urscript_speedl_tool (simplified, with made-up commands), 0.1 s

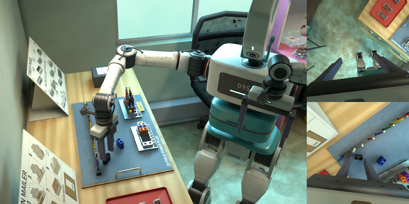R -173 967 989, 0 100 0, 44 0 90, 48. L 371 721 830, 0 100 0, -86 0 51, 128. Base. Camera 1035, 1 58 81, 100 -2 0

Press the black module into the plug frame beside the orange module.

right: speedl(in_tool([0.006, 0.008, 0.030, 0.00, 0.00, 0.00]), a=5)
right: rq_move(159)
left: speedl(in_tool([0.000, 0.000, 0.000, 0.00, 0.00, 0.00]), a=5)
left: rq_move(0)
set_base([0.000, 0.000, 0.00])
